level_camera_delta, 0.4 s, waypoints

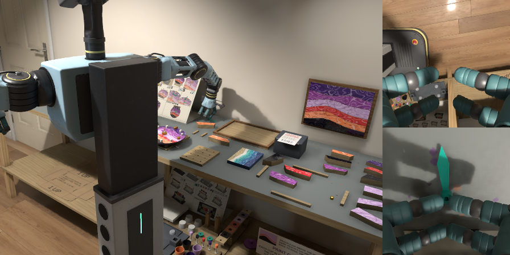R 107 645 1723, -14 99 10, -56 0 -83, 4, tips 19 -10 108, 19 10 108, -19 6 108, -19 -7 108. L -706 521 1126, 0 100 0, -72 0 70, 14, tips 19 15 109, 19 -15 109, -19 -15 109, -19 15 109. Base. Camera 649, 1 38 93, 100 -4 0

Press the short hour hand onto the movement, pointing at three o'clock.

R478444458499490500496t500504498i500495497m500495497r500505497 L500500500500500500499i500500500m500499500r500501500 B500500500
